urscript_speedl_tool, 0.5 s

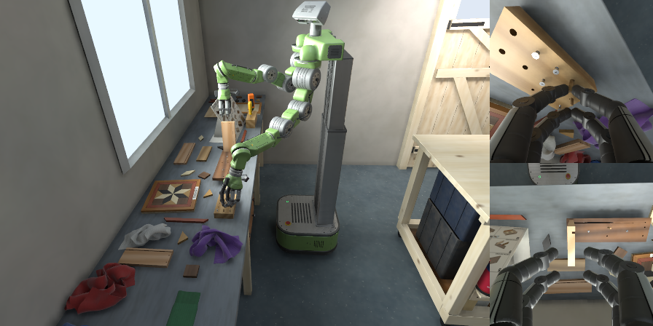R -140 611 1601, 0 100 0, -10 0 -100, 34, tips 19 -25 147, 18 25 146, -18 24 146, -18 -25 147. L -118 848 1054, -29 93 -24, 64 0 -77, 2, tips 18 7 147, 18 -11 147, -18 -6 146, -18 6 146. Base. Camera 1729, -2 51 86, 100 5 0

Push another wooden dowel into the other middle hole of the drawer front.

speedl(in_tool([0.000, 0.000, 0.000, 0.00, 0.00, 0.00]), a=5) # right
rq_move(186) # right
set_thumb([0.000, 0.000, 0.000]) # right
set_index([0.000, 0.000, 0.000]) # right
set_middle([0.000, 0.000, 0.000]) # right
set_ring([0.000, 0.000, 0.000]) # right
speedl(in_tool([-0.021, -0.011, -0.070, 0.02, 0.00, 0.04]), a=5) # left
rq_move(255) # left
set_thumb([0.000, 0.000, 0.000]) # left
set_index([0.000, 0.000, 0.000]) # left
set_middle([0.000, 0.000, 0.000]) # left
set_ring([0.000, 0.000, 0.000]) # left
set_base([0.000, 0.000, 0.000])
